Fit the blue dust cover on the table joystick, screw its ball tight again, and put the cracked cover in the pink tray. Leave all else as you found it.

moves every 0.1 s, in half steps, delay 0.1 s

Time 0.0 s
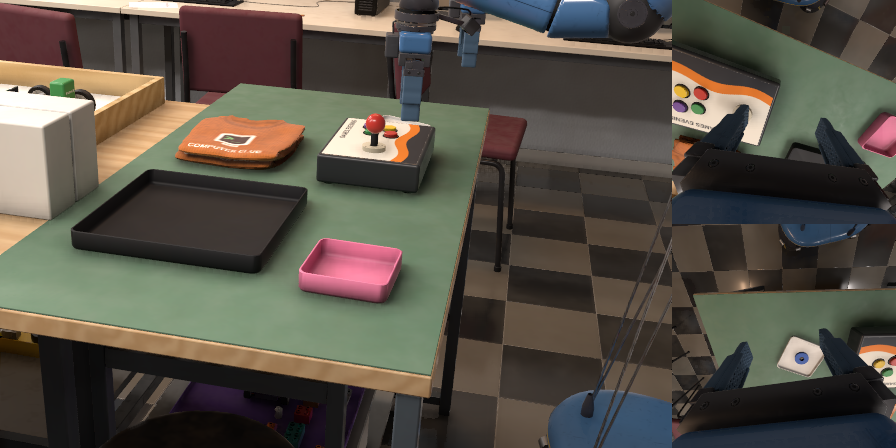C522 R573590704500600500495500400094e645556679 L536590599500600500495500400094e612541577

hold
B501500500
B505502500
L500500500 B511504500
B516506500
B520507500
B524508500
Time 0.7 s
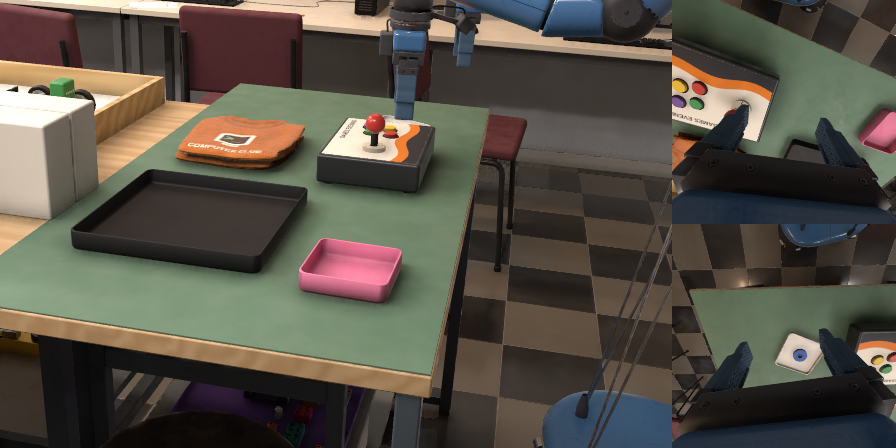C522 R570590703500600500495500400094e641556677 L532589598500600500495500400094e608541576

B528509500
B530510500
B531511500
B532511500
B532511500
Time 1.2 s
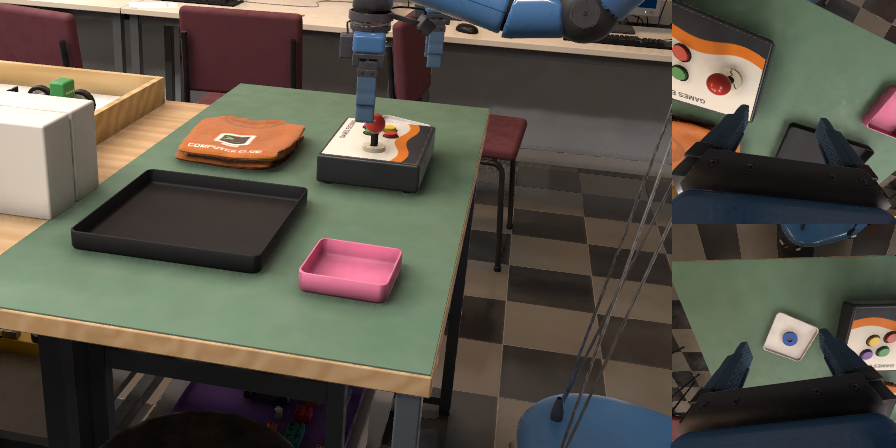C522 R554590698500600500495500400094e625556673 L516590594500600500495500400094e592541572

B531511500
B529510500
R502498500 B526509500
B522508500
B518506500
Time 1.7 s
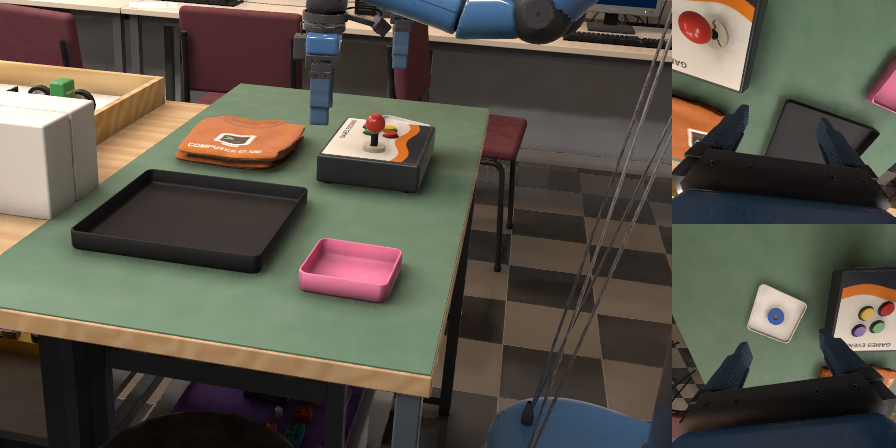C522 R536590693500600500495500400094e608556668 L499590589500600500495500400094e575541567

B514504500
B509503500
B504502500
hold
hold
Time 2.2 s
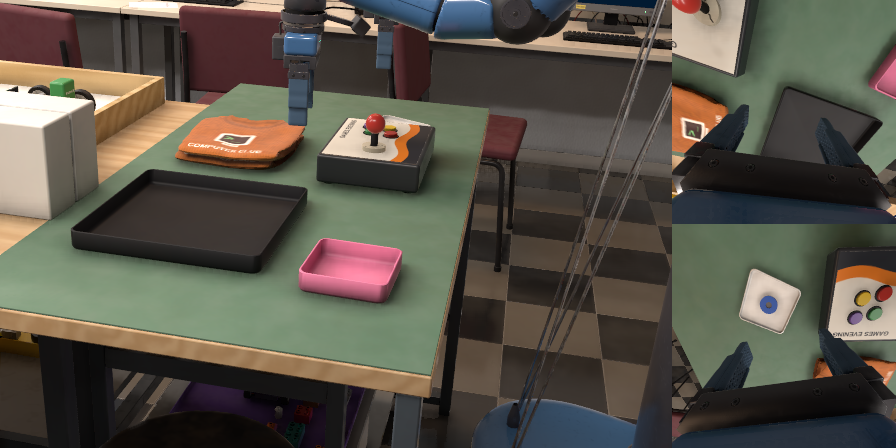C522 R530590691500600500495500400094e602556666 L492590587500600500495500400094e568541565

hold
hold
hold
R491508491500500500462 L503500504500514500466
R482516482 L509500509500530500500
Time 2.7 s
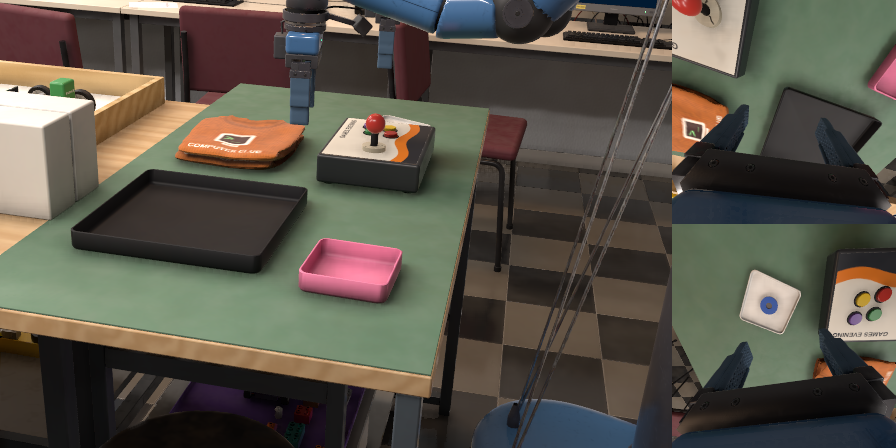C522 R530590691500600500495500400094e602556666 L492590587500600500495500400094e568541565

R470526468 L518500518500554500500
R463534459 L525500527500580500500
R468530464 L530502534500596500500
R477520477 L532502536500602500500
R489510489 L534502536500604500500
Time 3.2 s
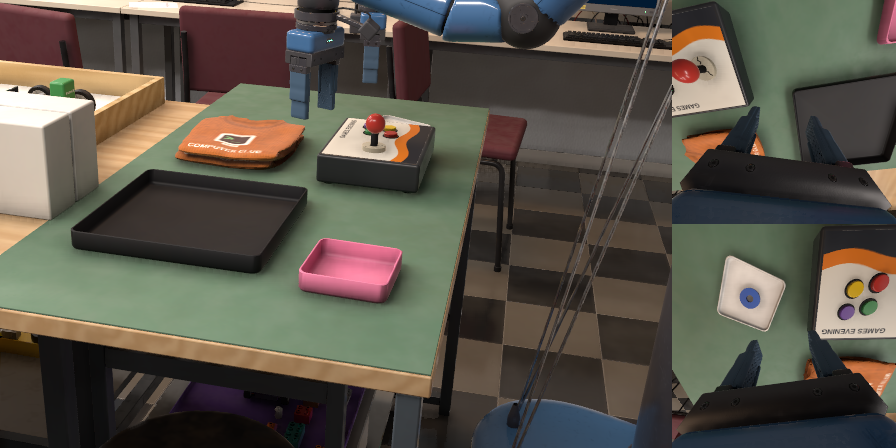C522 R522597683500600500495500400058e598555664 L498590593500600500439500421060e572543567

L534500536500606500500
L534502534500606500500
L534500536500606500500
R500500500 L534502536500606500500
L532502534500606500500
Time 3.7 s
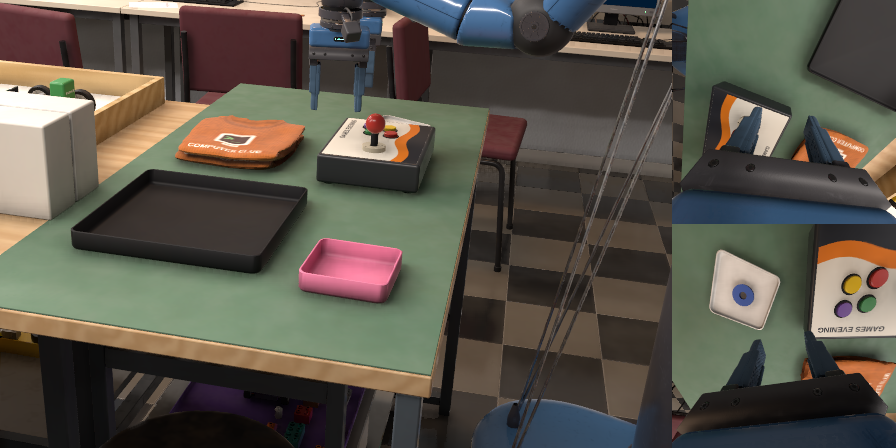C522 R521599682500600500495500400056e597555664 L507591603500600500400500510060e578546570

L532502534500606500500
L532500536500606500500
L534502536500606500500
L534502536500606500500
L532502534500604500500
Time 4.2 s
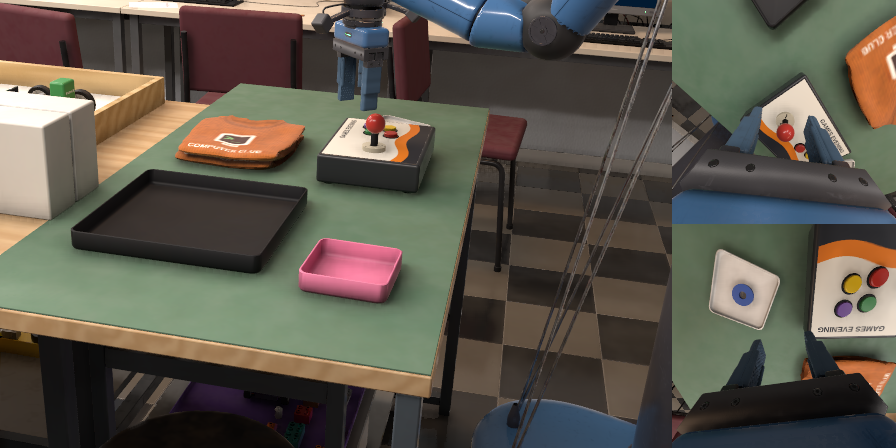C522 R521599682500600500495500400056e597555664 L516591613500600500456500590060e583548573

L530500534500600500500
L525500527500582500500
L518502520500562500500
L511502511500536498500
L505500505500516498500
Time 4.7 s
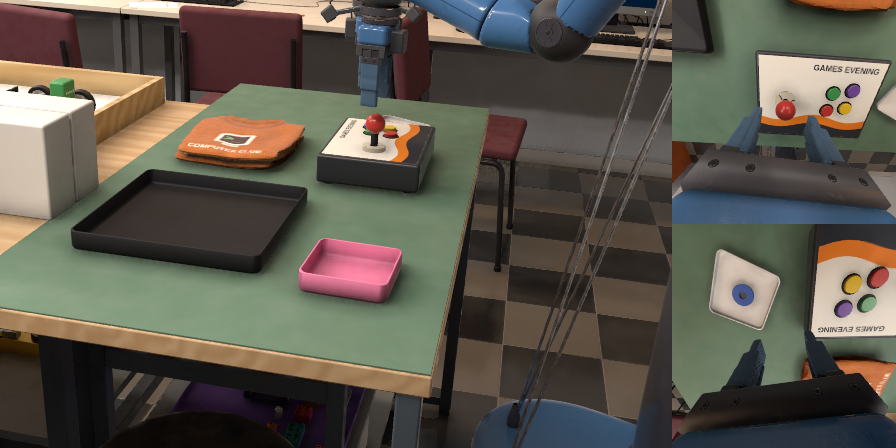C522 R521599682500600500495500400056e597555664 L523592621500600500537501593060e587549575

L502498502500506500500
hold
hold
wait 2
L500508498
L500518498
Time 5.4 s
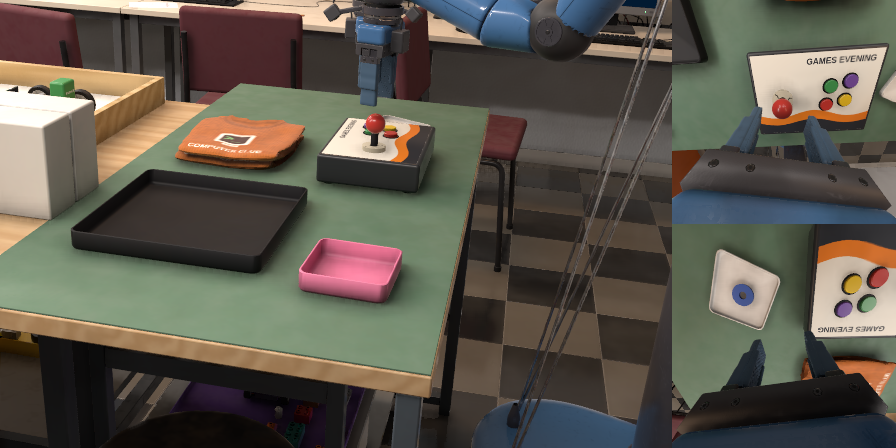C522 R521599682500600500495500400056e597555664 L524592622500600500544500590060e587549576

L500530498
L500540498
L500544500
L500542500
L500532500
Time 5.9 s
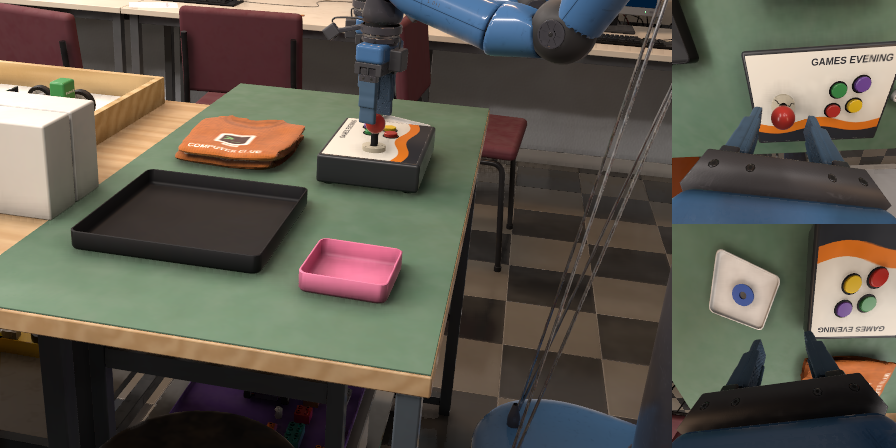C522 R521599682500600500495500400056e597555664 L523601622500600499544500590060e588550575

L500520498
L500508498
L500502500
hold
L502500500502500500460
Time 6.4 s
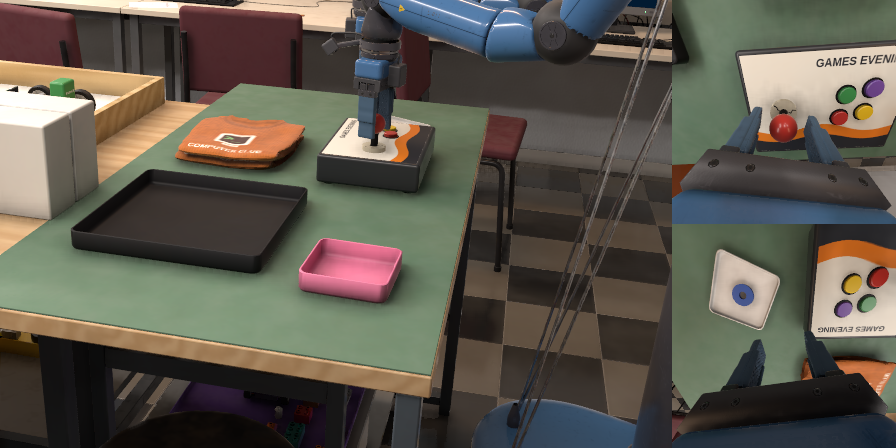C522 R521599682500600500495500400056e597555664 L523606621500600500544500590060e588550574

L502500500502500500460
L500500500500500500460
hold
L500500500500500500460
L500500500500500500467
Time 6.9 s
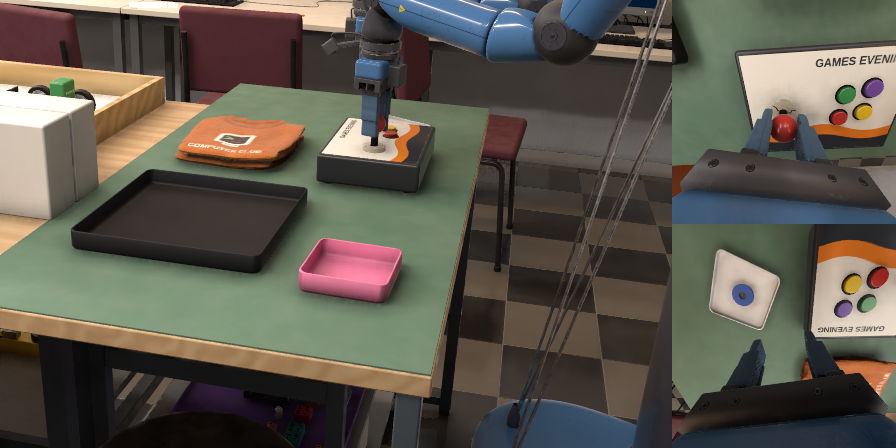C522 R521599682500600500495500400056e597555664 L523606621500600500544500590033e588550574

hold
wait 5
L500500500500472500500
L500500500500442500500
L502500500500416500500
L502500500500398500500
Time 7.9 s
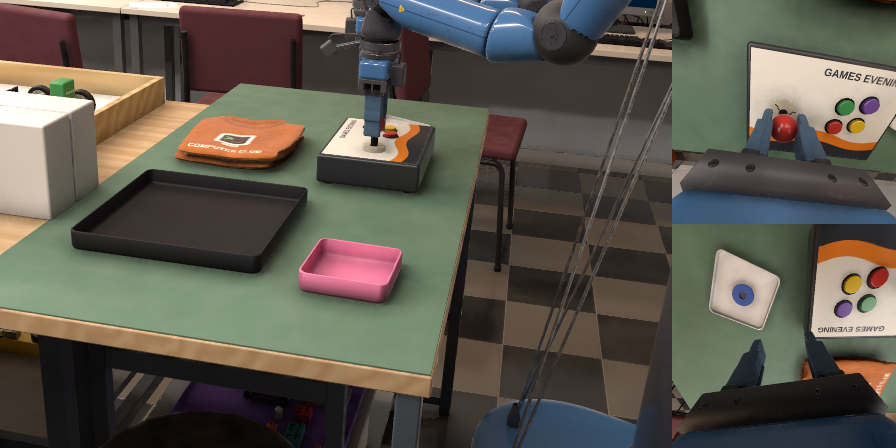C522 R521599682500600500495500400056e597555664 L523606621500600500517500599032e588550574

L502500500500390500500
L502500500500390498500
L502500500500392498500
L502500500500392498500
L502500502500390498500
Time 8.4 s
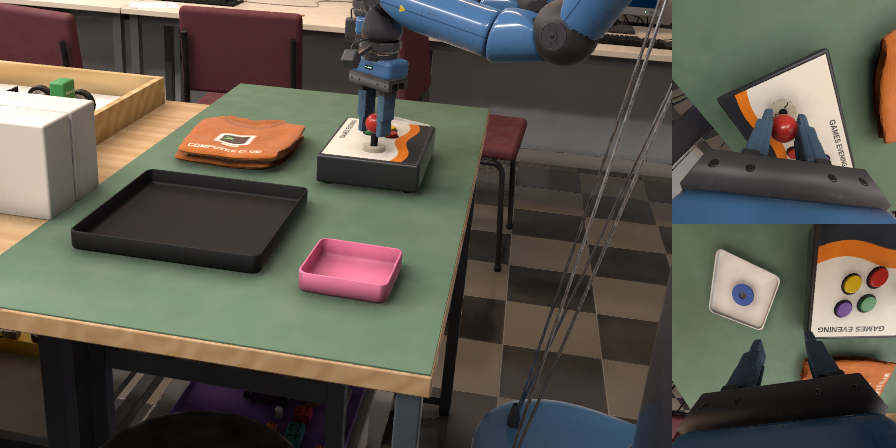C522 R521599682500600500495500400056e597555664 L523606621500600500424500565032e588550574

L502500502502390500500
L502500500502390500500
L502500500502390498500
L502500502500392498500
L502500502500392498500
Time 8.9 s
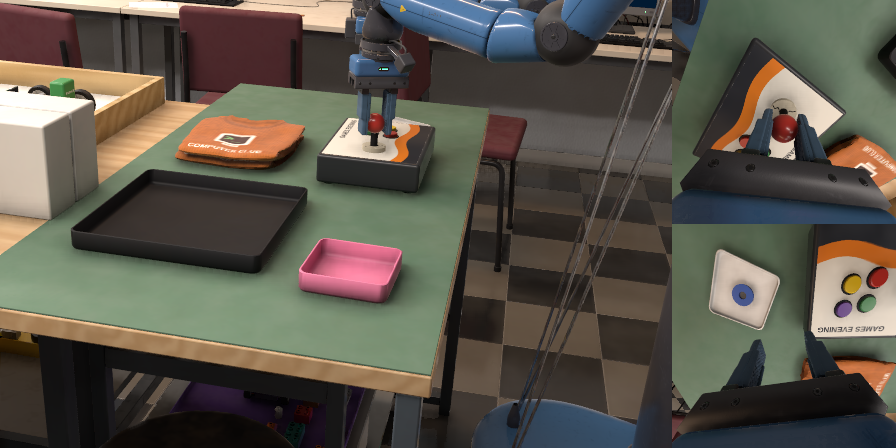C522 R521599682500600500495500400056e597555664 L523606621499600500406499466032e588550574

L502500502502390498500
L502500502502390500500
L501500504502392500500
L500500504502392500500
L500500504504390499500
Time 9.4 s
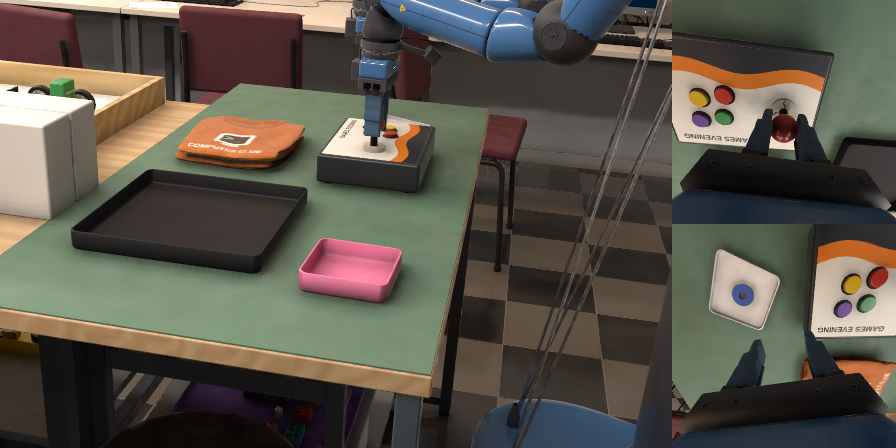C522 R521599682500600500495500400056e597555664 L524606621500600499482499402032e588550574

L500500504504390500500
L500500504502390500500
L500500504502390500500
L500500504502392500500
L498500504502392502500
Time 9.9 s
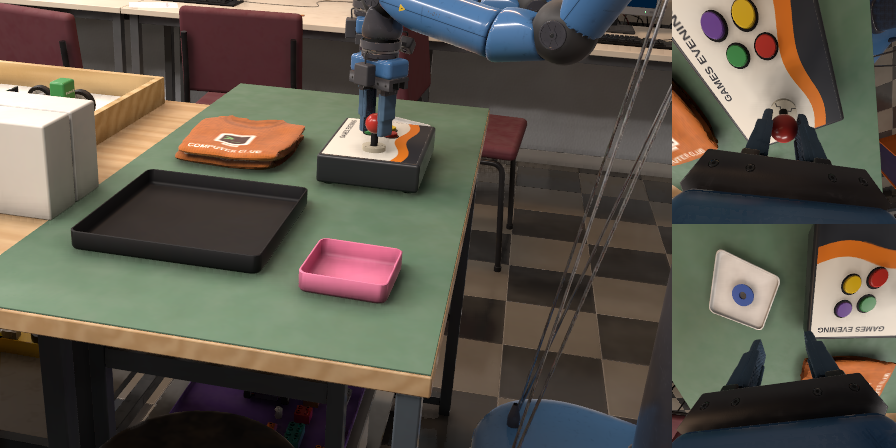C522 R521599682500600500495500400056e597555664 L524606621501600499576499435032e588550575

L498502502502390502500
L498502502502390502500
L498502502502390502500
L498502502502394502500
L498502500502410500500
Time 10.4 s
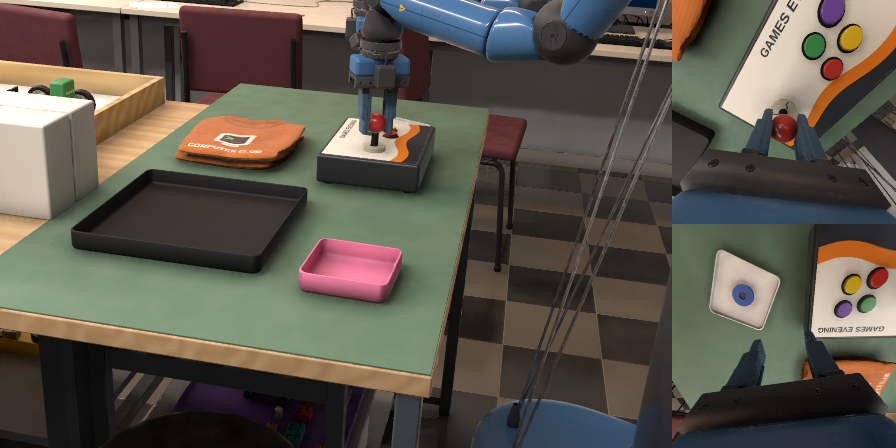C522 R521599682500600500495500400056e597555664 L524606621500600499594500533032e588550575

L498502500500430500512
L498502500500460502500
hold
hold
L498502500500500500500
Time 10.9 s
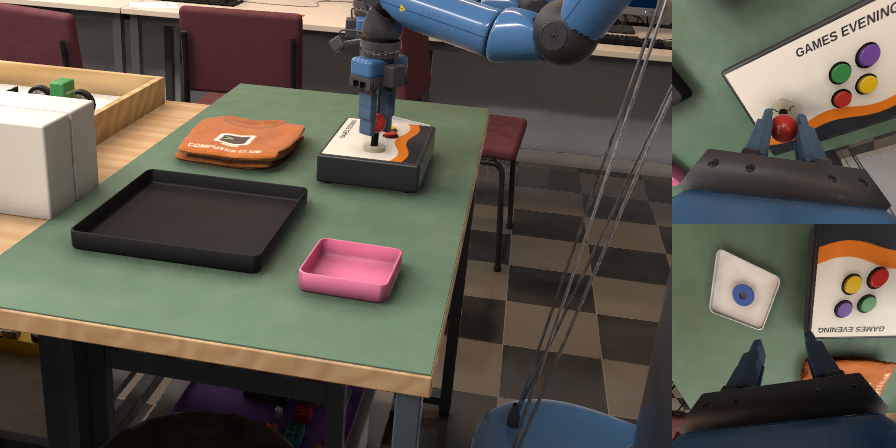C522 R521599682500600500495500400056e597555664 L524606621500600500572500569039e588550574

L500500500
hold
hold
hold
hold
L500500498500516500500
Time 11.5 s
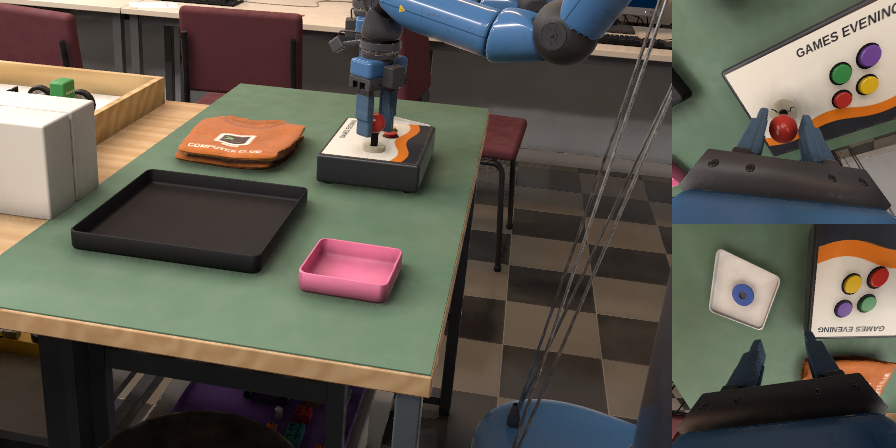C522 R521599682500600500495500400056e597555664 L524606621500600500572500570044e588550574

L500500498500536500500
L500498498500562500500
L500498500500586500500
L500500500500600500500
L502500500500608500500
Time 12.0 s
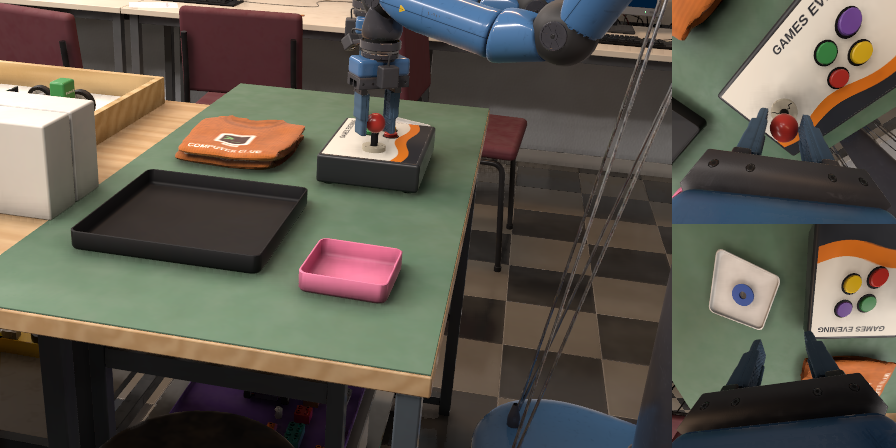C522 R521599682500600500495500400056e597555664 L524606621500600500595500531044e588550574

L502500500500610500500
L500500500500608500500
L500500500500608500500
L500498500500610500500
L500498500500610500500
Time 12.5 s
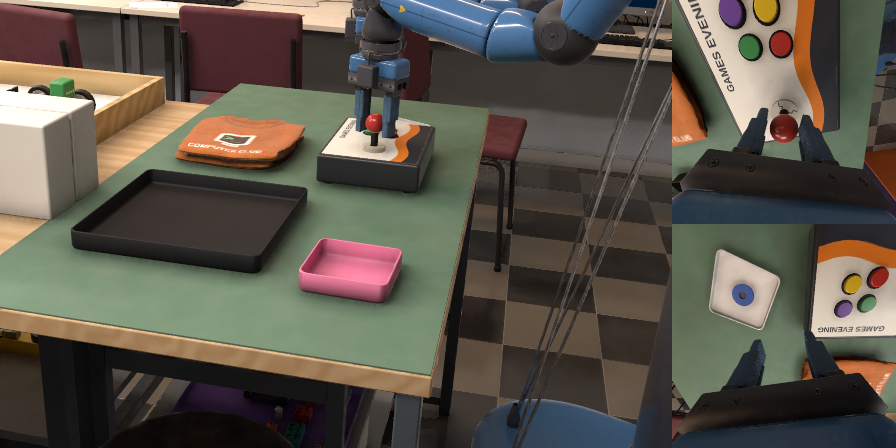C522 R521599682500600500495500400056e597555664 L524606621500600500575500434044e588550574

L500500500500608500500
L500500500500608500500
L500500498500610500500
L500500498500610500500
L502500500500608500500
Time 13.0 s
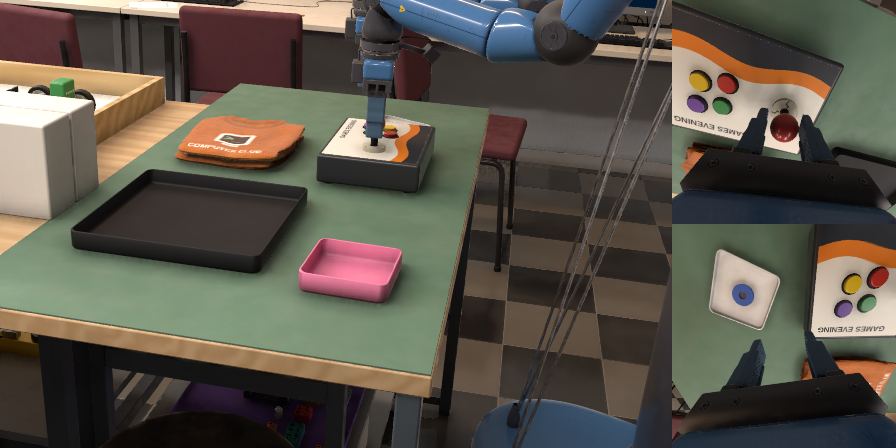C522 R521599682500600500495500400056e597555664 L524606621500600500480500402044e588550574

L502500500500608500500
L500500500500610500500
L500498500500610500500
L500498500500608500500
L500500500500608502500
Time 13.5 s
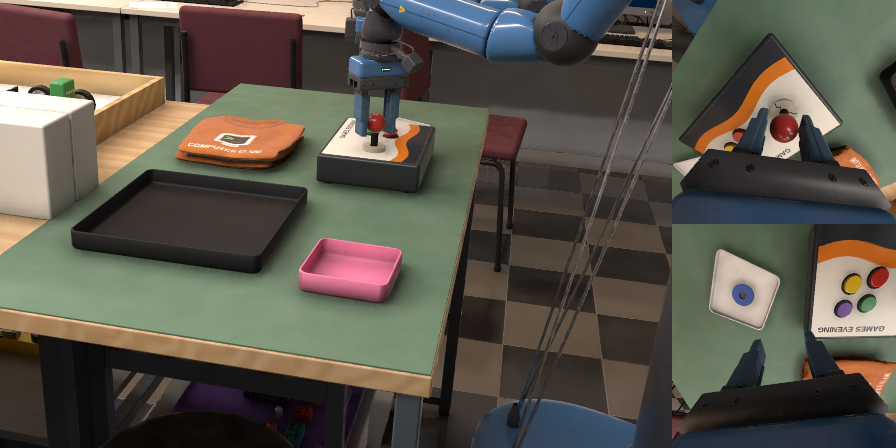C522 R521599682500600500495500400056e597555664 L524606621500600500405500468044e588550574

L500500500500610502500
L502500500500610500500
L500498500500608500500
L500498500500608500500
L500500500500610500500
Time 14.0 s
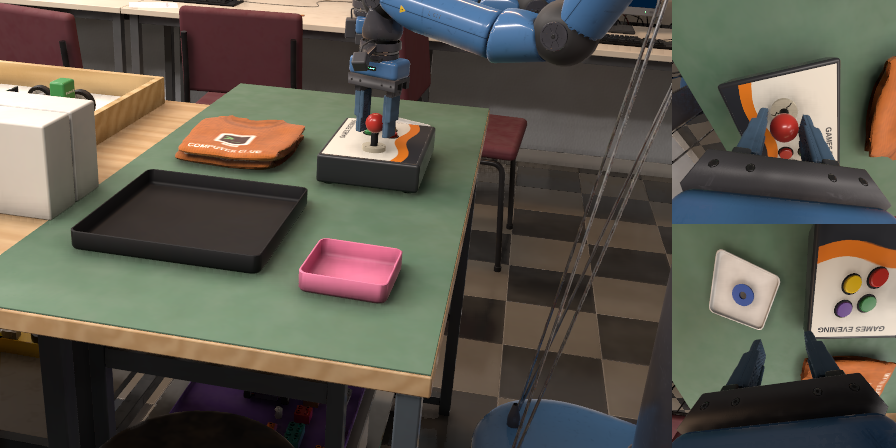C522 R521599682500600500495500400056e597555664 L524606621500600500424500566044e588550574

L500500500500610500500
L500500500500608502500
L500498500500604502500
L502500498500594500460
L500500498500560500460
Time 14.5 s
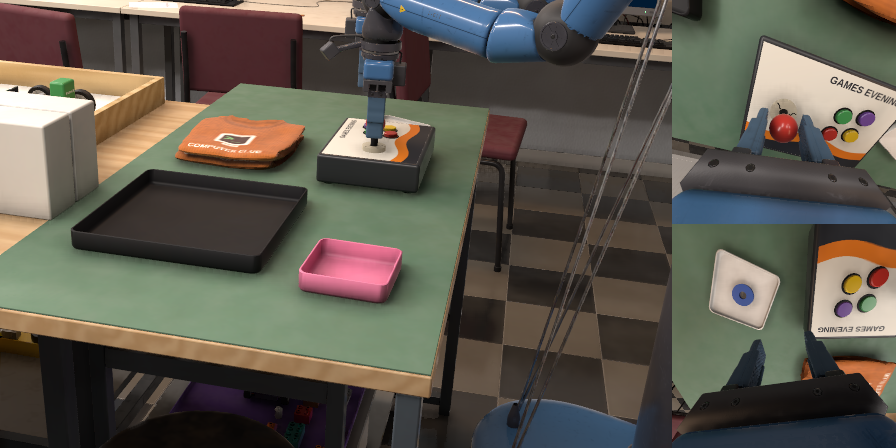C522 R521599682500600500495500400056e597555664 L524606621500600500508500600044e588550574

L500500500500524500460
L500498500500506500460
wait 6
L502498500
hold
hold
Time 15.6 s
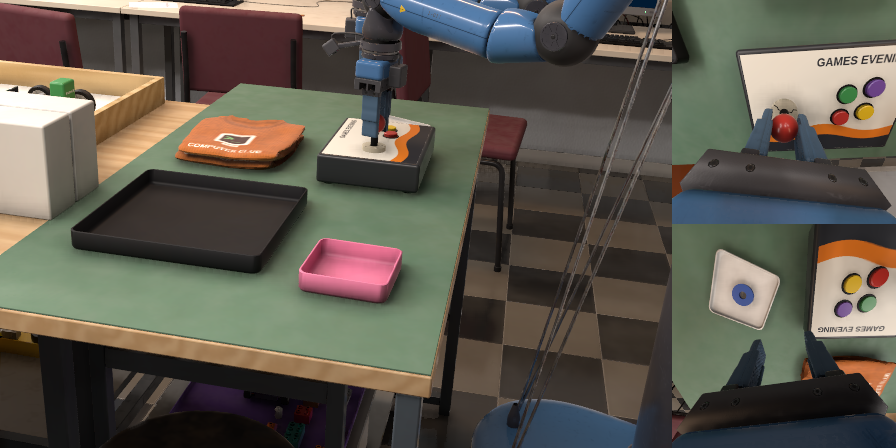C522 R521599682500600500495500400056e597555664 L524606621500600500544500590033e588550574

L502498500500458500500
L502498500500416500500
L502498500502398498500
L500498500502394498500
L500498500500392500500
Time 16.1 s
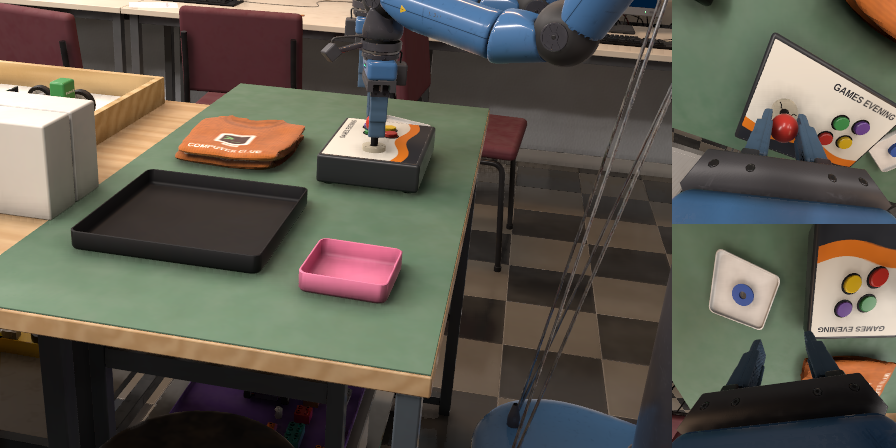C522 R521599682500600500495500400056e597555664 L524606621500600500484500599033e589550574

L502498502500390500500
L500498502500390500500
L500498500500390500500
L500498500500390500500
L500498500500392500500
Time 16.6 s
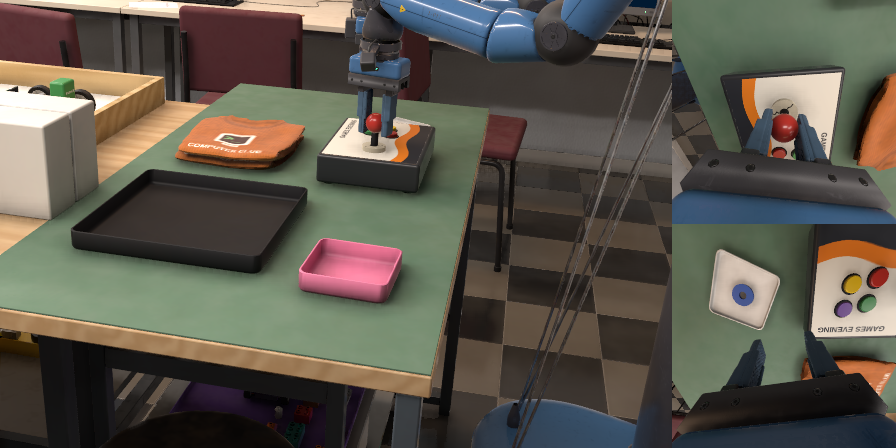C522 R521599682500600500495500400056e597555664 L524606621500600500406500535033e588550574

L500498500500392500500
L500498500500390500500
L500498500500390500500
L500498500500390500500
L500498500500390500500
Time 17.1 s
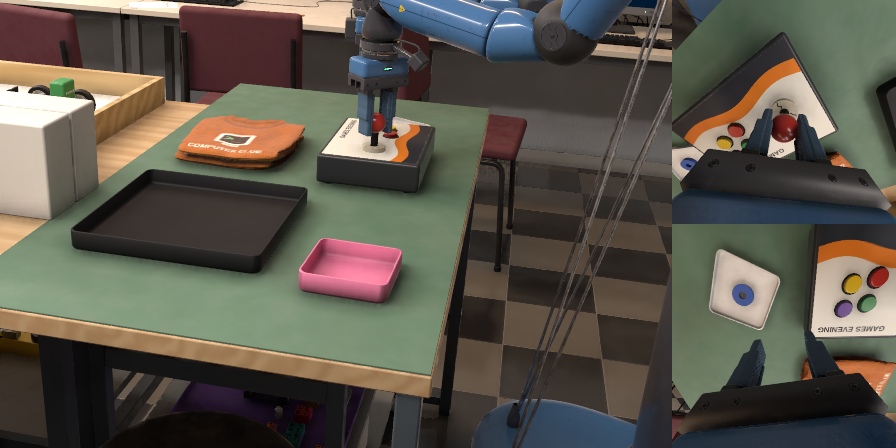C522 R521599682500600500495500400056e597555664 L524606621500600500422500437033e588550574

L500498500500392500500
L502498500500392500500
L502498500500390500500
L502498500500390500500
L502498500500392500500
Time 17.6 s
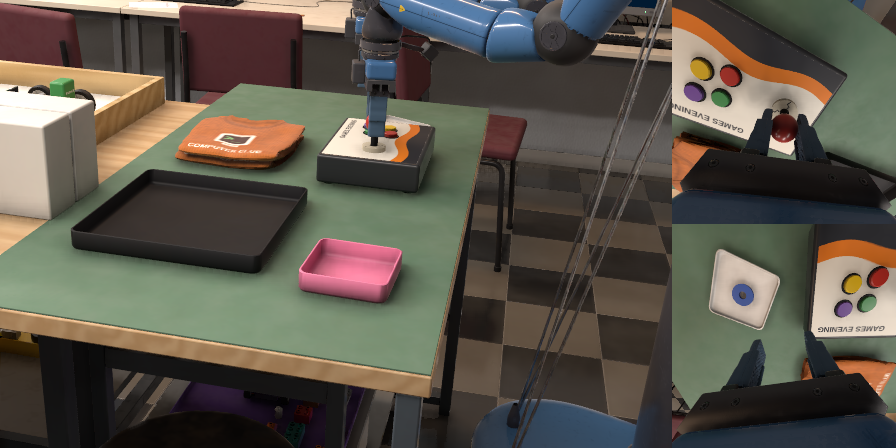C522 R521599682500600500495500400056e597555664 L524606621500600500516500401033e588550574

L502498500500396500500
L502498500502406500511
L502498500502442500500
L500498500500480500500
hold
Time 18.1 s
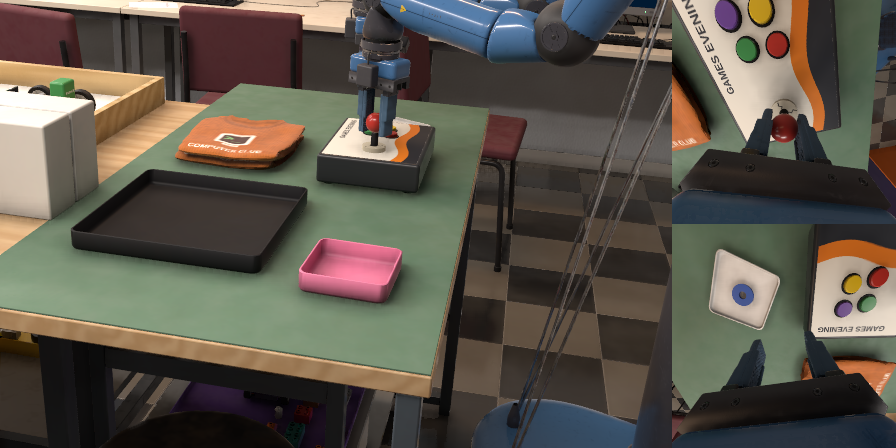C522 R521599682500600500495500400056e597555664 L524606621500600500579500439036e589550574

hold
hold
L500500498500506500500
L500500498500540500500
L500500500500578500500
L502500500500598500500
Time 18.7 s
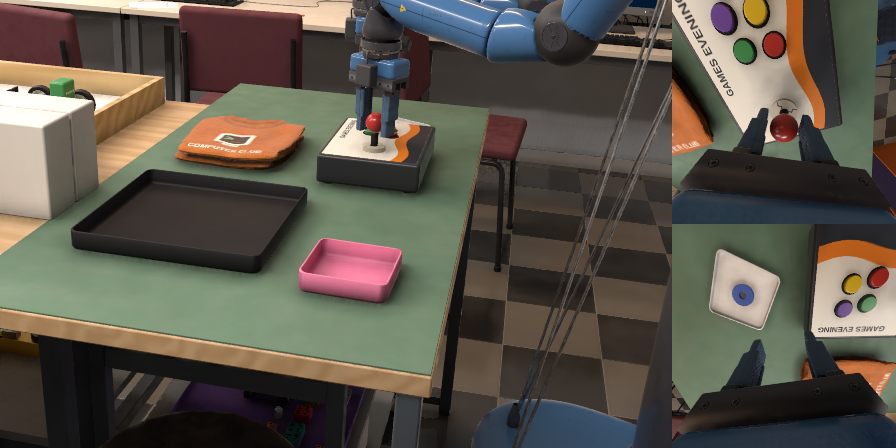C522 R521599682500600500495500400056e597555664 L524606621500600500576500435044e588550574

L502500500500606500500
L500500500500608500500
L500498500500608500500
L500498500500610500500
L500500500500610500500
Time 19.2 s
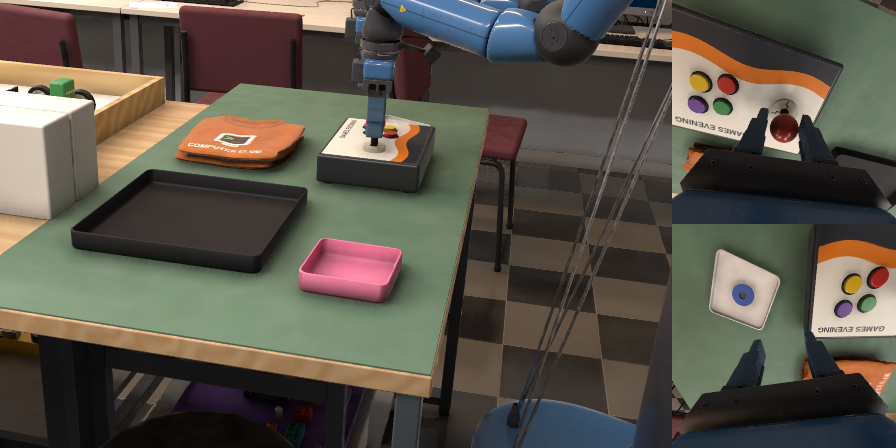C522 R521599682500600500495500400056e597555664 L524606621500600500480500402044e588550574

L500500500500608500500
L500500500500610500500
L500498500500610502500
L500498498500608502500
L502500498500608500500
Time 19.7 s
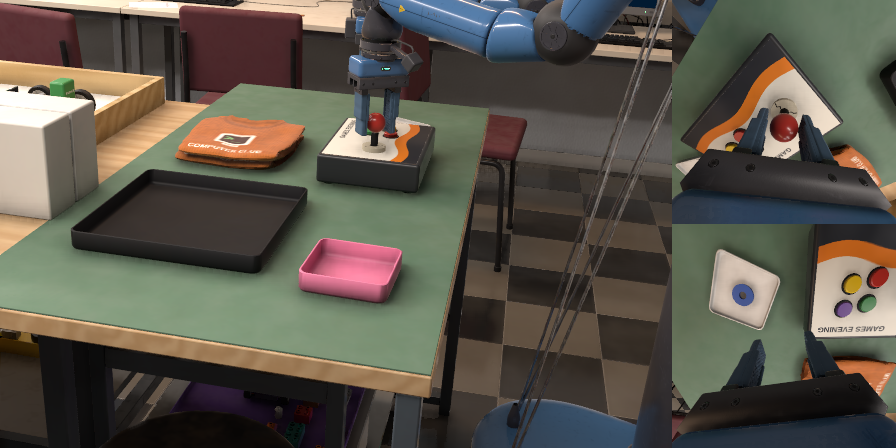C522 R521599682500600500495500400056e597555664 L524606621500600500405500469044e588550574

L502500500500610500500
L500500500500610500500
L500500500500608502500
L500500500500608502500
L500498500500610500500
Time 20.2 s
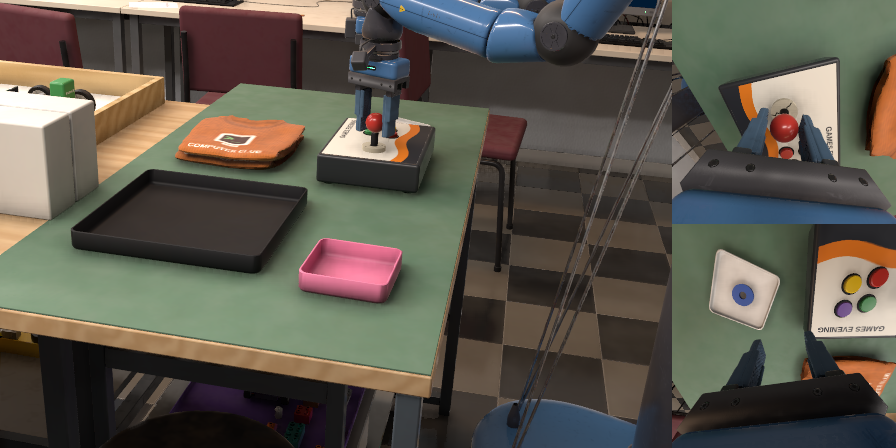C522 R521599682500600500495500400056e597555664 L524606621500600500425500566044e588550574

L500498500500610500500
L500500500500608500500
L500500500500602500500
L500498500500592500460
L500500500500558502460
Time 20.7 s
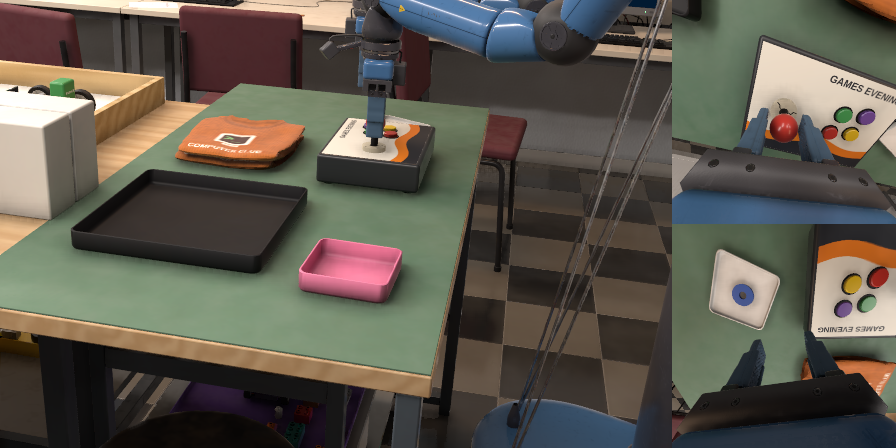C522 R521599682500600500495500400056e597555664 L524606621500600500518500598044e588550574

L500500500500524502460
hold
L502498500500502500464
hold
hold
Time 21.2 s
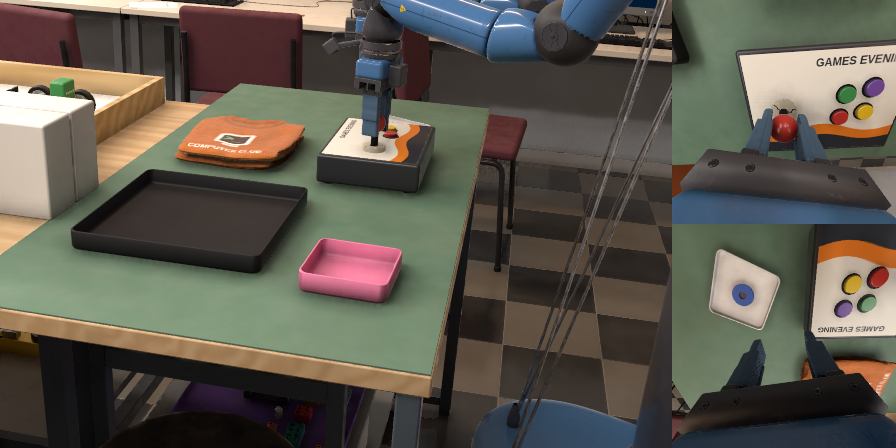C522 R521599682500600500495500400056e597555664 L524606621500600500545500590032e588550574

hold
hold
L500498500500458498500
L500498500500414498500
L502498500500396500500
L502498500500394500500
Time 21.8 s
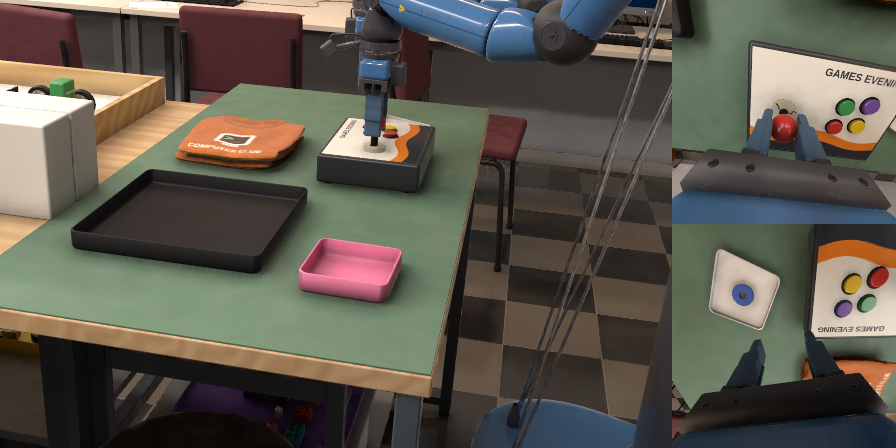C522 R521599682500600500495500400056e597555664 L524606621500600500514500599032e588550574

L502498500500392500500
L502500500500390500500
L502500500502390500500
L502500500502390498500
L500500500500390498500
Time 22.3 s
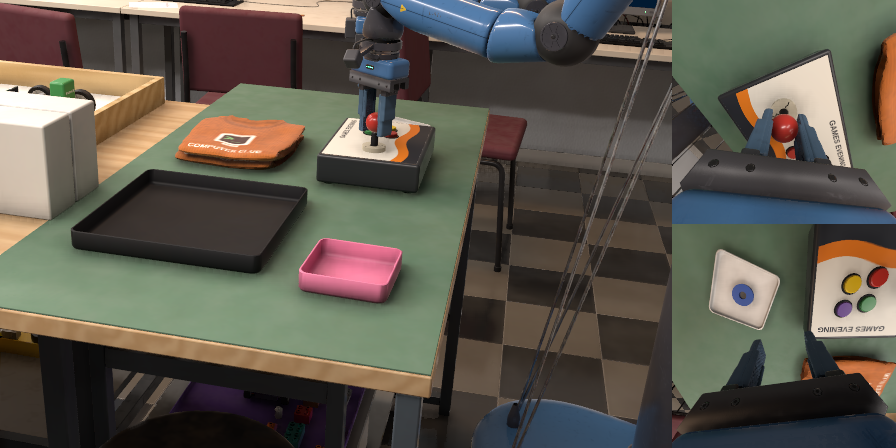C522 R521599682500600500495500400056e597555664 L524606621499600500422500563032e589550574

L500500500500392498500
L502500500500392500500
L502500500500390500500
L502500500500390498500
L502500500502390498500
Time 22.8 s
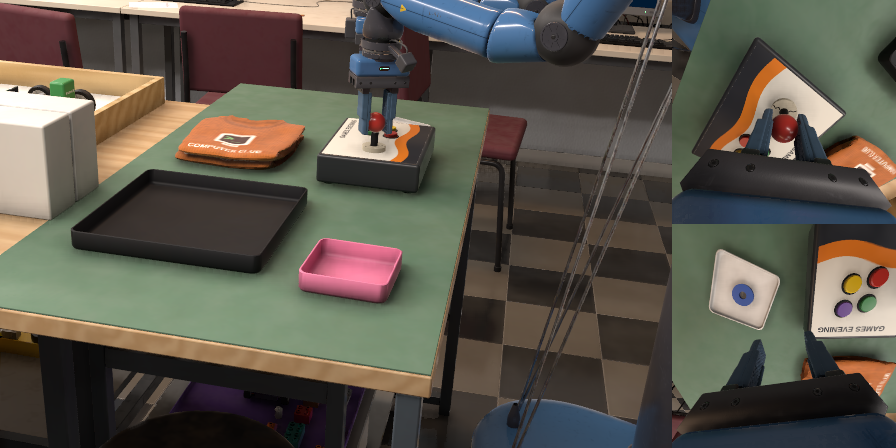C522 R521599682500600500495500400056e597555664 L524606621499600499407499464032e589550574

L502500500502390500500
L502500500500392498500
L502500500500392498500
L500500500502390500500
L500500500502390500500
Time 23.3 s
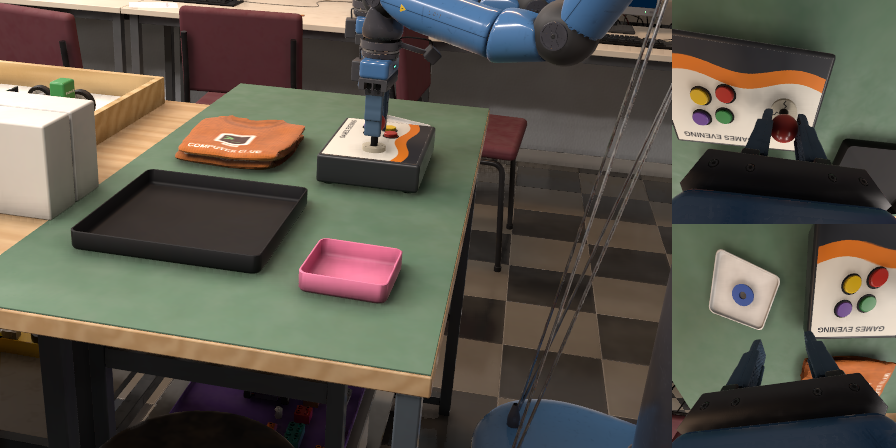C522 R521599682500600500495500400056e597555664 L524606621500600500484500401032e588550574

L500500500500392500500
L500500500500394500500
L500500500500406500512
L500500500500442500500
hold
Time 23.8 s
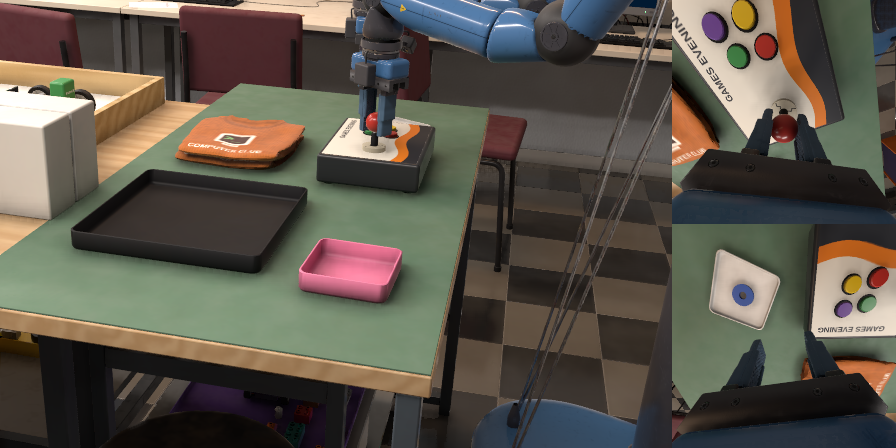C522 R521599682500600500495500400056e597555664 L524606621500600500574500433032e588550574

hold
hold
hold
L500500500502506500500
L500500500502540500500
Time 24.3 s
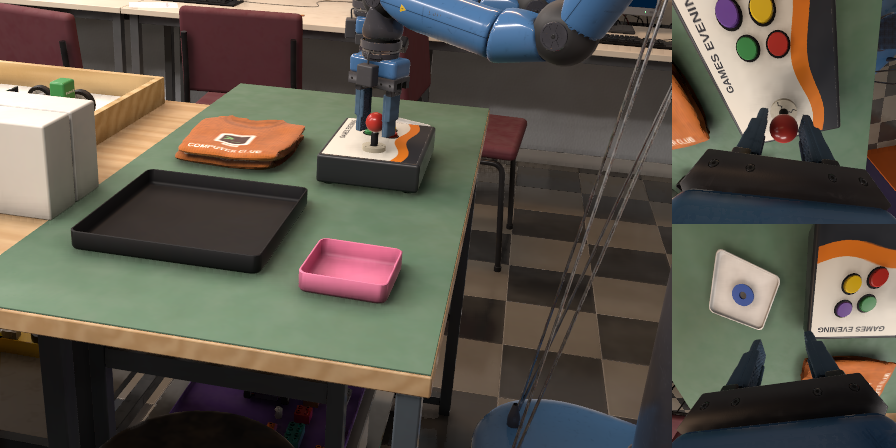C522 R521599682500600500495500400056e597555664 L524606621500600500579500439044e588550574

L500498500500578500500
L500498500500598500500
L500500500500606500500
L502500500500608500500
L502500500500608500500
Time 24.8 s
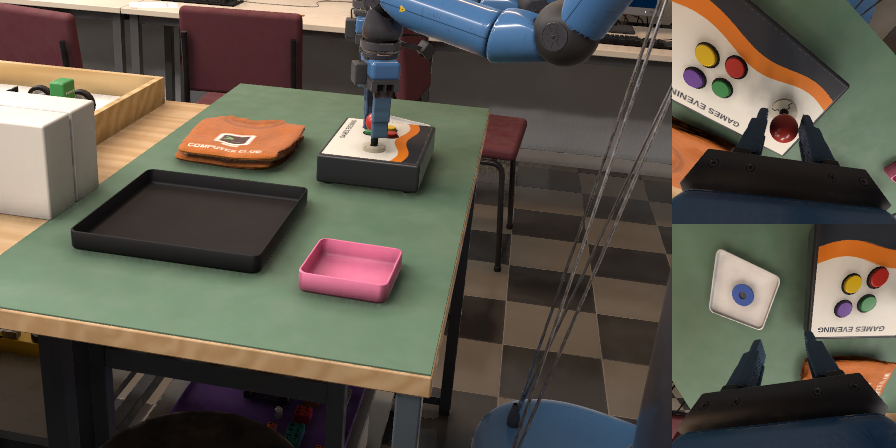C522 R521599682500600500495500400056e597555664 L524606621500600500511500401044e588550574

L500500500500610502500
L500498500500610502500
L500498500500608500500
L500500500498608500500
L500500500500610500500
